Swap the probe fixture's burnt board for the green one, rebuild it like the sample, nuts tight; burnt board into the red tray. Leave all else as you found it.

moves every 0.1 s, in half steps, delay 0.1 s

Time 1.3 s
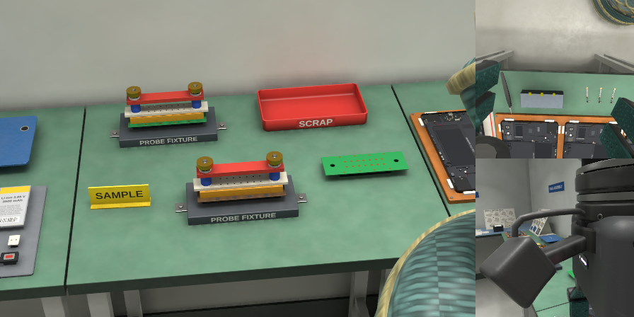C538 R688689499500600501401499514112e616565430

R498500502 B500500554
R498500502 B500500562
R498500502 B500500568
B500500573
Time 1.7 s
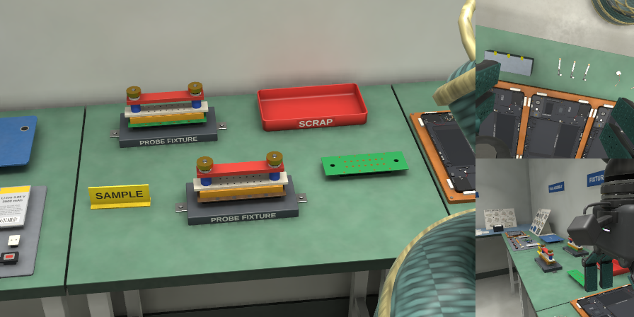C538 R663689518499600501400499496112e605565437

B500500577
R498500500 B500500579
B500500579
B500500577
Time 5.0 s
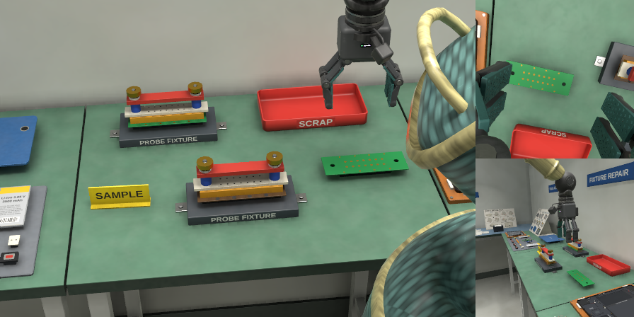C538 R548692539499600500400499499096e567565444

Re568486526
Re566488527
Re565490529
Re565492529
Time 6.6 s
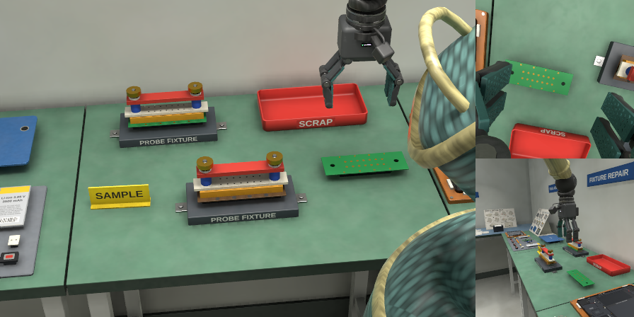C538 R548691539499600500400499498096e620567471

Re559526540
Re559528542
Re557532542
Re555536544
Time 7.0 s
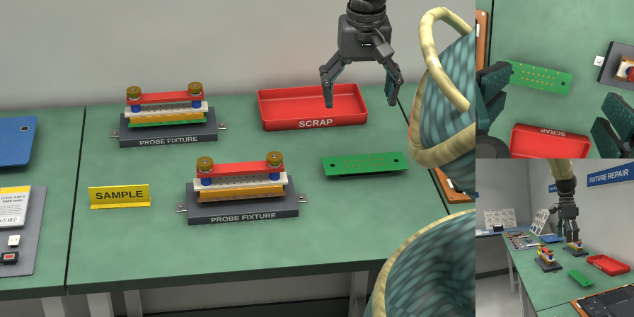C538 R548691539499600500400499498096e633573480

Re555538544
R498500500e554540546
Re552544545
Re550548545
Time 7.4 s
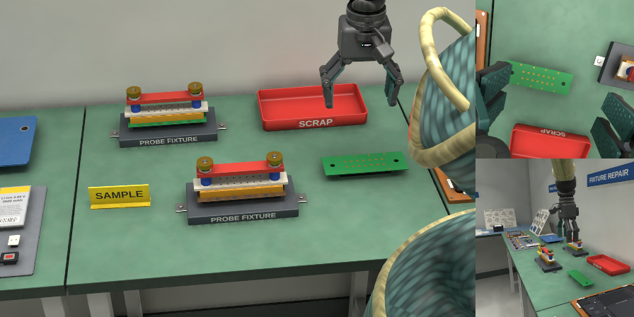C538 R548691539499600500400499498096e644582489

Re548552546
Re546552546
Re542554545
Re540556543
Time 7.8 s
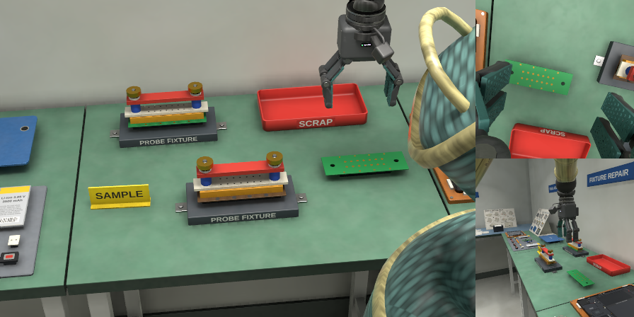C538 R548691539499600500400499498096e654593499

Re536560542
Re534560544
Re530560543
Re527560538
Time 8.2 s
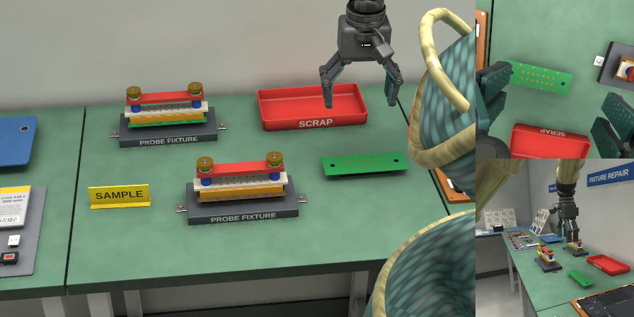C538 R548691540499600500400499498096e661606508

Re523562537
R498500498e521562537
Re518560534
R482502496500512500492e497548534
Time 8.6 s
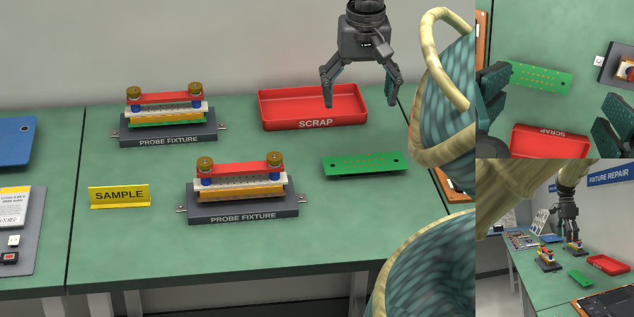C538 R548691539499600500400499498096e665619516

R443506489500540500500e451502529
R408510482500564500490e409454516
R393508476500574500500e389434506
R393508474500574500493e386436500
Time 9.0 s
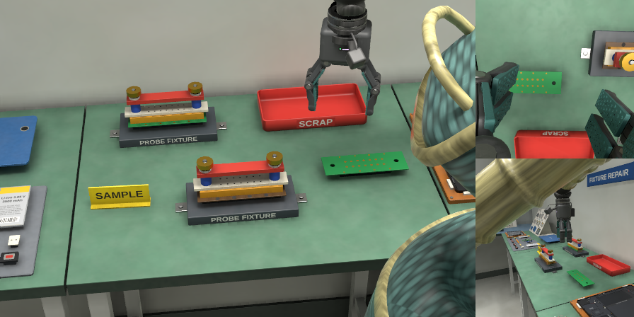C538 R535693537500600500405500531081e649613520

R396508477500574502500e383440493
R398510482500574502493e384446487
R396510479500574502500e383450483
R393508476502574502493e378454476
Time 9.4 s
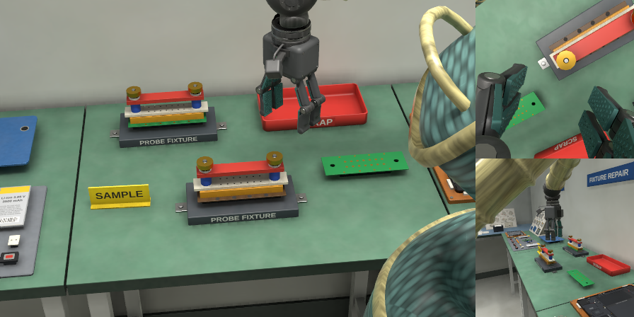C538 R512695532500600500436500577066e623601518

R395508477502574502500e380458470
R406508481500568502494e390466470
R429506488500554502500e418476473
R447504491500540502500e435476469
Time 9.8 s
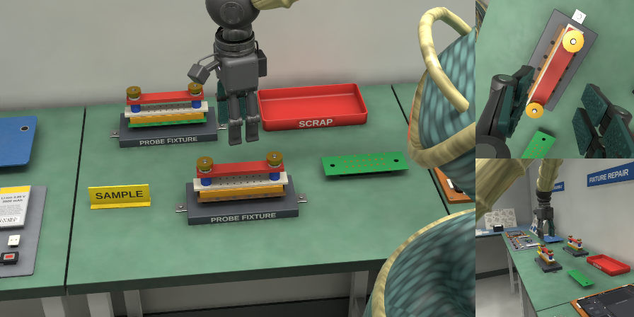C538 R491697528500600500483500598052e600594512

R455504491500534502500e426456442
R457502489502530500500e416444418
R463500491502524500500e424450420
R478500496502516500497e450470445
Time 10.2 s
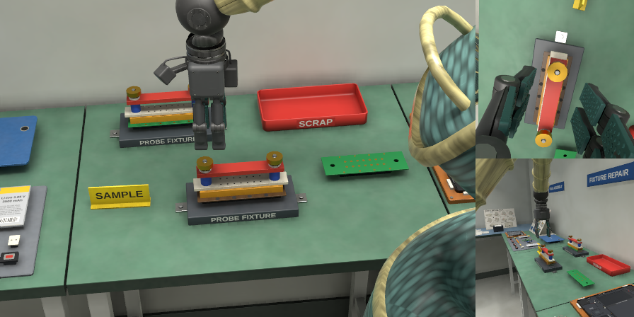C538 R481698526500600500507500600052e583584498

R493500503e480488476
Re497498493
hold
hold
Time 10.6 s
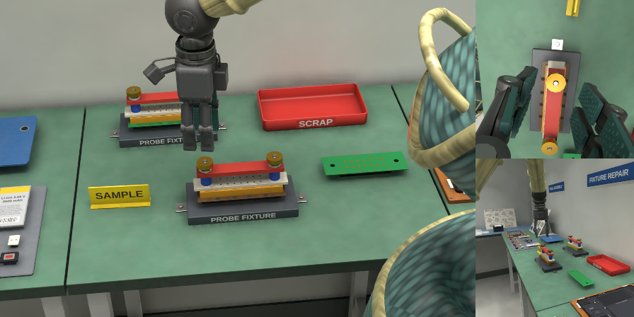C538 R479698526500600501512499599049e580583495

hold
R500502500
R502514500498498500500e487496491
R502530500498494500493e471494482
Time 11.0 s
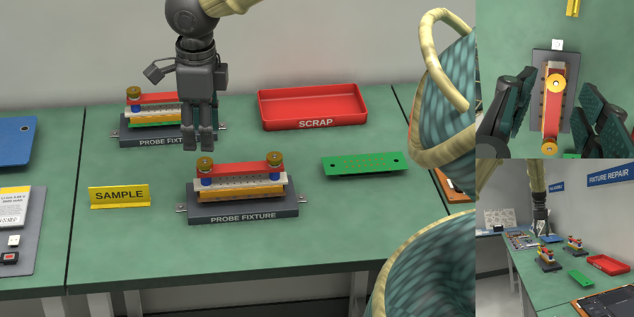C538 R480699526500600500511500599049e579583494

R502552502500488500500e457498479
R504566503500486498500e449504480
R504558503500490500500e449502478
R502538500e460498476
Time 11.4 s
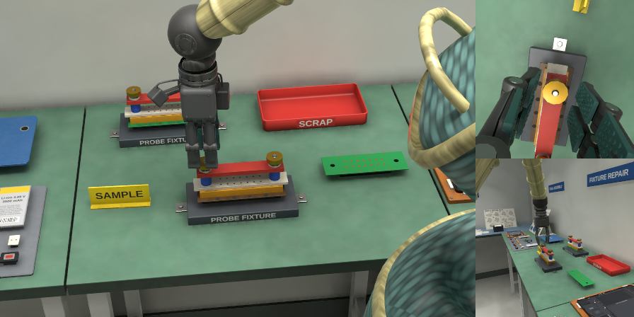C538 R480712527500600500503500600042e569583490

R500516498
hold
hold
R500500500500450500479
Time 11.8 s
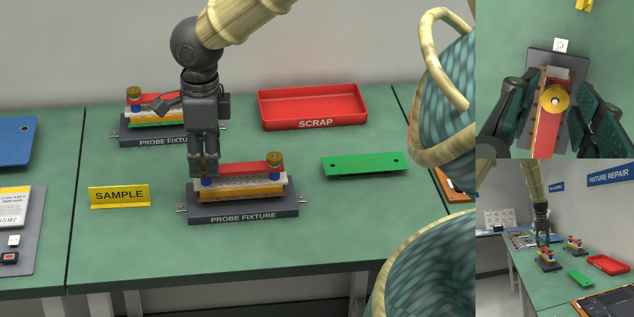C538 R480714527500600500503500600042e566583488

R498498500500400500500e546528564
R500500502500382500500e556538578
R502498502500382500500e554544578
R500498500500382500500
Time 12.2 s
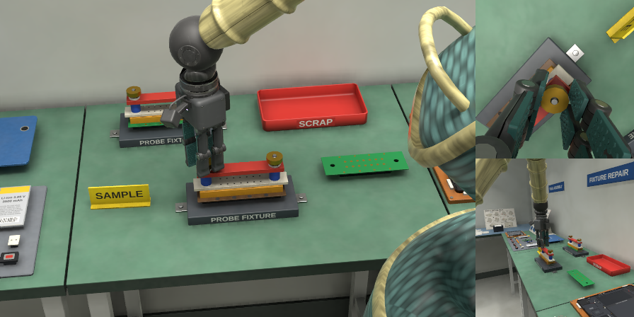C538 R480713527500600500438500578026e574587499

R500498500500380500500e547552571
R498498500498380502493
R498498500498380502504e542558566
R498498500498384500500
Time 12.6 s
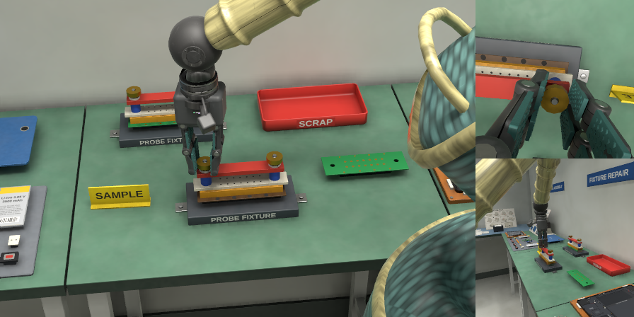C538 R480713527500600500401500489026e586601517

R498498500500386500500e530556553
R498498500500386502500
R498498500498386502500e524552542
R498498500498386500500e521552539
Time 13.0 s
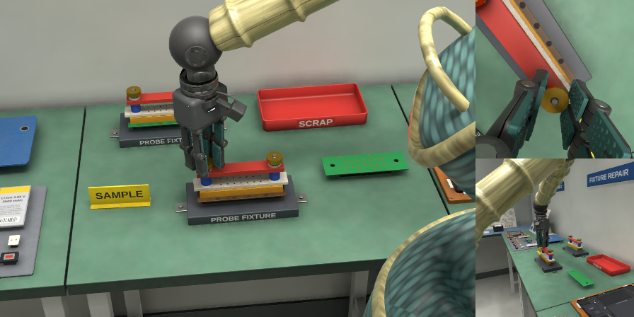C538 R480713527500600500443501418026e592612526

R498498500498390500500
R498498500500392502500e516546532
R498498500500392502500
R498498500498392502500e513544527
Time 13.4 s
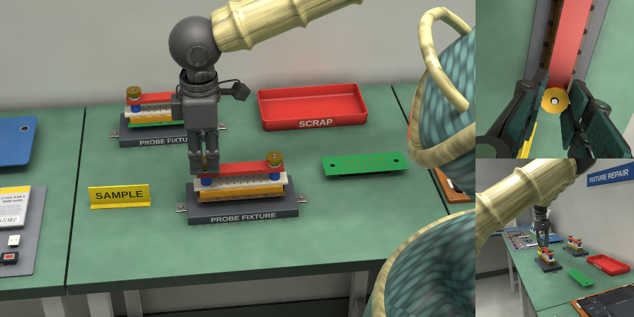C538 R480713527500600501522501402026e595622533

R498498500498392500500
R498498500498392500500e510542522
R498498500498394500500
R498498500498396500500e507538518
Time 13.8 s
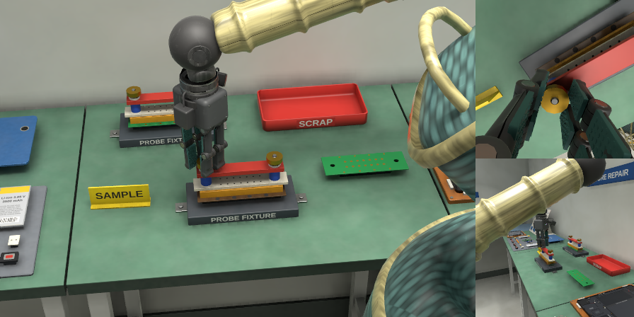C538 R480713527500600500586500449026e597630538

R498498500500396500500
R498498500498396500500e505534515
R498498500498396500500
R498498500500396500500e504530513
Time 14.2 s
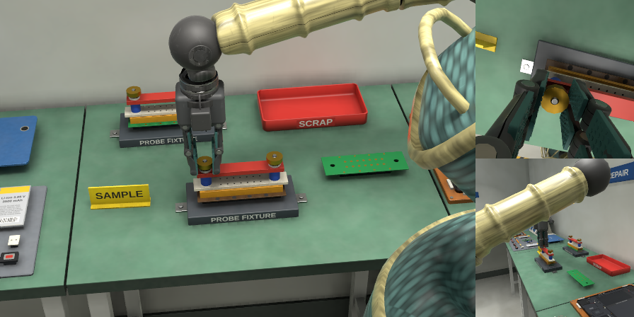C538 R480713527500600500599500514026e598636540

R498498500500428500511
R498498500500508500500
R498498498500574500500e498480491
R499498496500600500500
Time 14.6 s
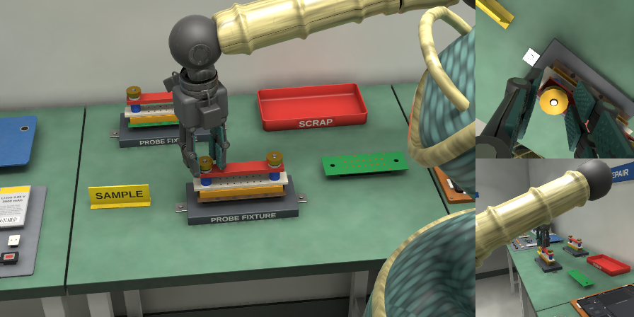C538 R480713527500600500596500528037e598638541

R500500500500606500500e496470487
R500500500500604500500
R498500498500604500500e495468485
R498500498500604500500
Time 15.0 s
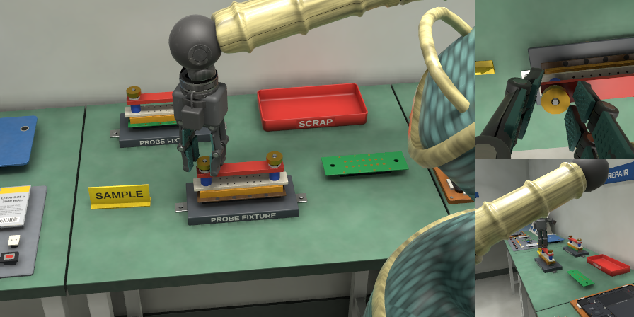C538 R480713527500600500587500451037e597631538

R500498500500606500500e493466482
R502498500500608500500
R500500498500608500500e492462480
R498498498500608500500
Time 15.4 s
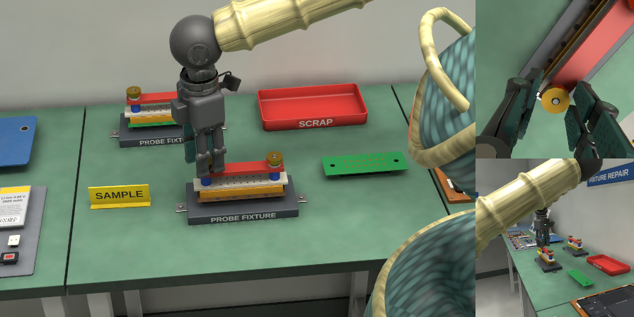C538 R480713527500600500525500403037e595622534

R500498500500608498500e487460475
R500498500500610498500
R500500500500610500500e484456468
R500498500502612500500e484454466
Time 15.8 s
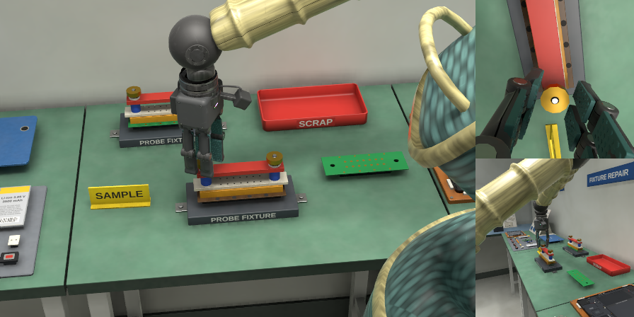C538 R480713527500600500455500411037e593615529

R500498498500614500500
R500498500500614500500e476450456
R498500500500614500500
R500500500500618500500e468448447
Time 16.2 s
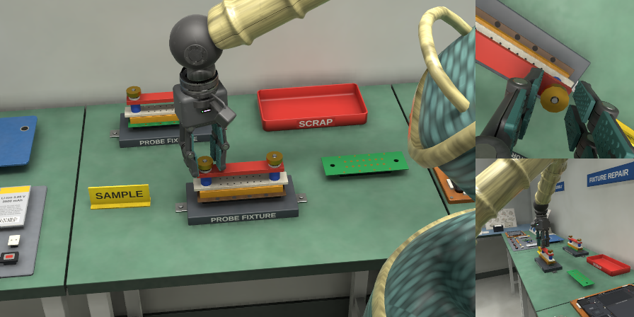C538 R480713527500600500401500485037e587602518

R500498498500620498500e464448444
R500498498500618498500
R500498500502618500500e456450432
R500498500502620500500
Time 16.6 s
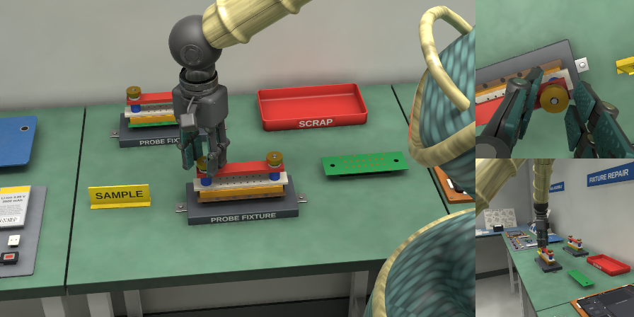C538 R480713527500600500427500568037e578591504

R502500500500620500500e449458427
R500500500500620500500e447464426
R500498500500588498500
R500498500500538498500
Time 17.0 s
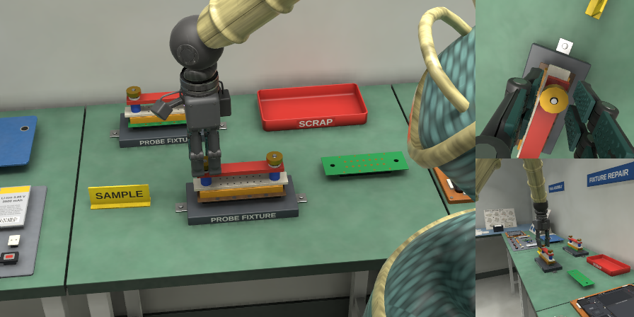C538 R480713527500600500500500600037e568583490

R500500500500508500500
hold
hold
hold
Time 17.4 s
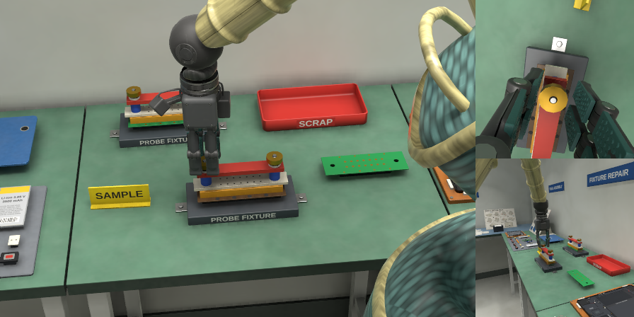C538 R480713527500600500503500600037e567583489

hold
R498500498
hold
hold
hold
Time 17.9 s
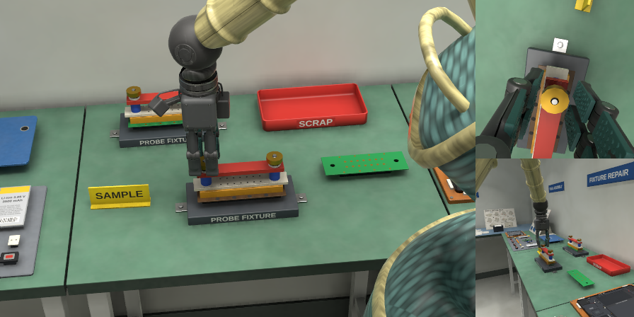C538 R480713526500600500503500600037e567583489

R500500500500450500484e527514536
R500498498500400500500
R502500502500382500500e558540579
R498500498500380502500
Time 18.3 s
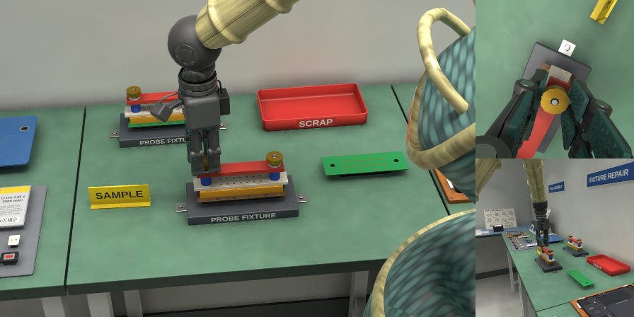C538 R480713526500600500457500590025e575588499

R498500498498380502500e550550575
R498500498498380500494e544554574
R498500498498380500500
R496500497498380502500e538560563
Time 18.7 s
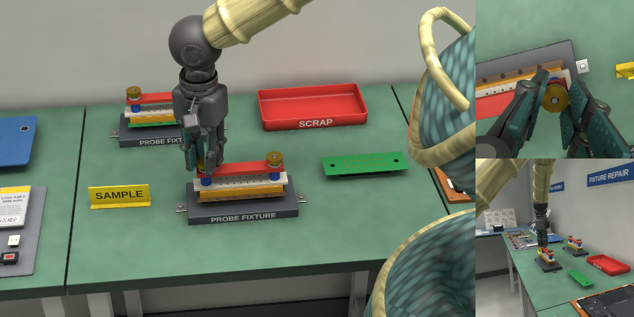C538 R480713526501600501403500523025e584598514

R496500497498382502500
R496500497498386502500e530558553
R496500497498388500500
R496500497498390500500e522554543
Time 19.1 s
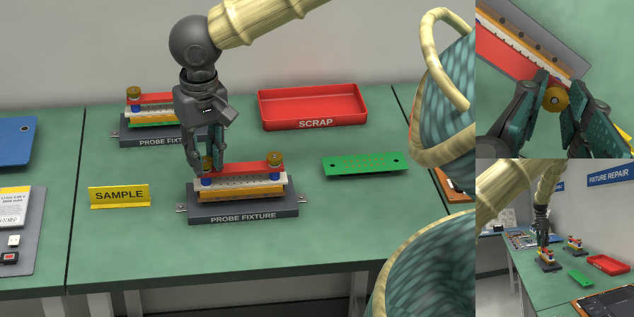C538 R480713527500600501420501440025e591609524

R496500497498392502500
R496500497498392502500e517550536
R496500497498390502500
R496500497498390502500e513548529
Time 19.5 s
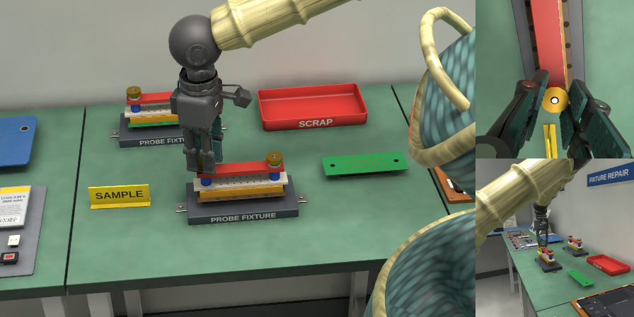C538 R480713527500600501489501401025e594619532

R496500497498390500500
R496500497498392500500e509544524
R496500497498392502500
R496500497498394502500e508542522
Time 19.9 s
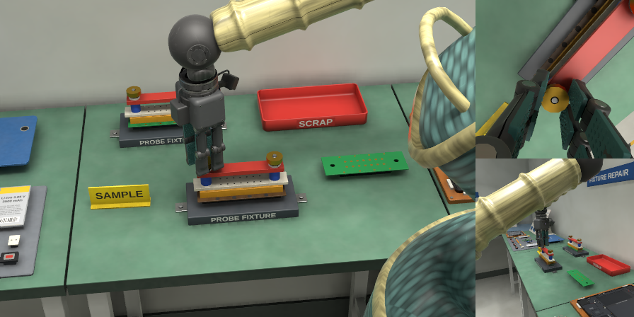C538 R480713527501600501565500424025e597628537

R496500497498396500500
R496500497498396500500e505538517
R496500497498396500500
R496500497498396500500e503534515
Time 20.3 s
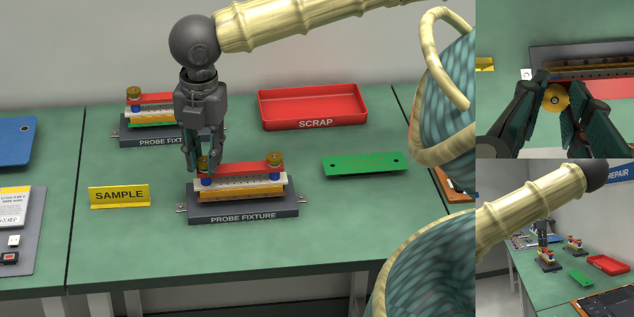C538 R480713527500600501599500483025e597634540

R496500497498396500500
R496500497500422500512e502526511
R496500497500498502500
R496502497498570500500
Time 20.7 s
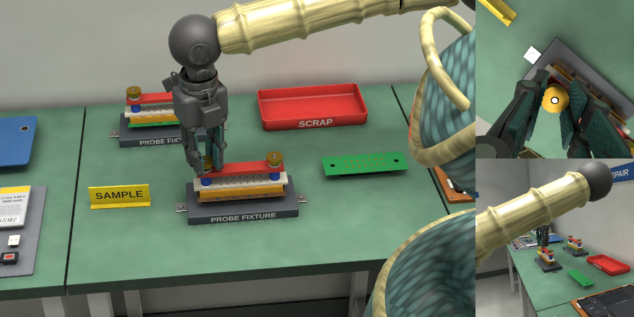C538 R480713526500600501586500551035e598640542

R498500498500600500500e495470487
R500498498500604500500
R502498500500604500500e498470487
R500498500500604500500
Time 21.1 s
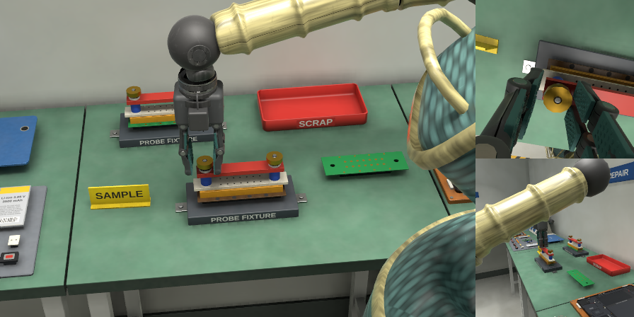C538 R480713526500600500598500481037e597633539

R498500498500604500500e493468484
R498500498500606500500
R500500500500608500500e491466482
R500498500500608500500
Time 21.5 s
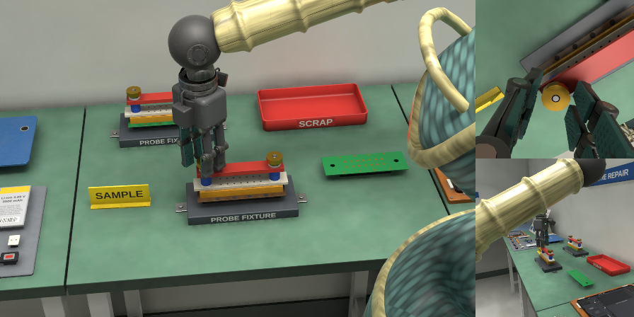C538 R480713526500600500555500416037e596626535

R500500500500608498500e490462478
R500498498500608500500
R500498500500610500500e487458473
R500498500500608500500
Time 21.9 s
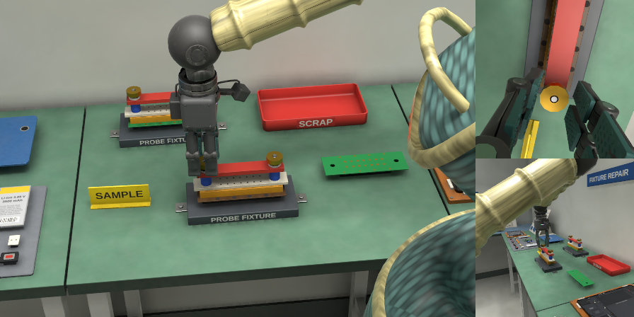C538 R480713526500600500477500403037e593617530

R500500500500608500500e482456468
R500498498500610498500
R500498498500612498500e478452459
R498498498500614500500
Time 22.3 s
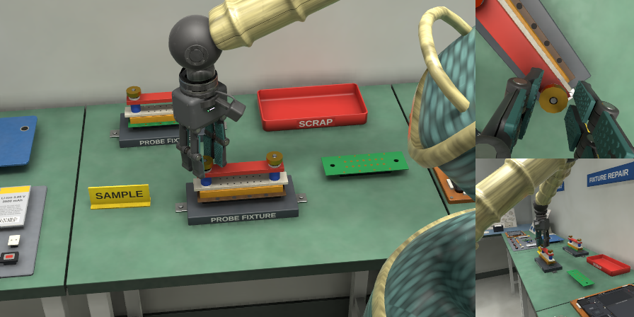C538 R480713526500600500413500451037e589606522

R500500500500616500500e473450452
R500498500502618500500e468448447
R500498500502620500500
R500498500500620500500e458448434
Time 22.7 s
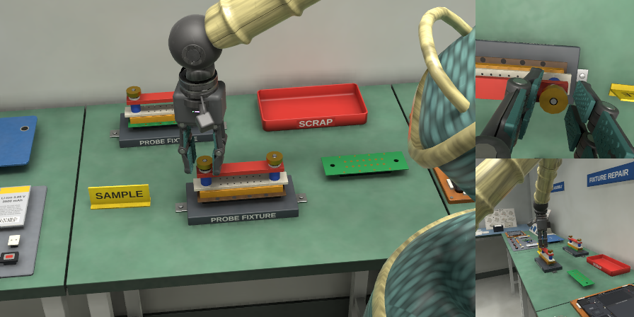C538 R480713526500600500403500525037e584598513

R500498500500620500500e454454434
R500500500500620498500e451458429
R500500498500618498500
R498498498500596500500e456470436
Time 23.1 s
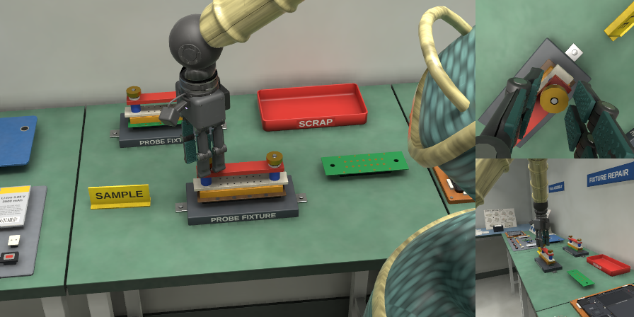C538 R480713526500600500471500596037e571585494

R498498500502550500500
hold
hold
hold
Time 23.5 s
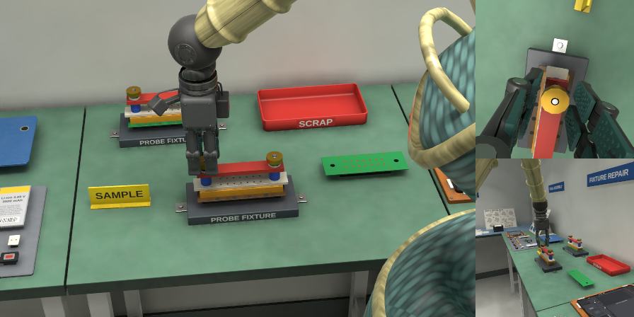C538 R480713526500600500504500600037e568583490

R500500498500450500484e527516538
R500500500500400500500
R502502502498380500500e555542580
R500502500498380500500
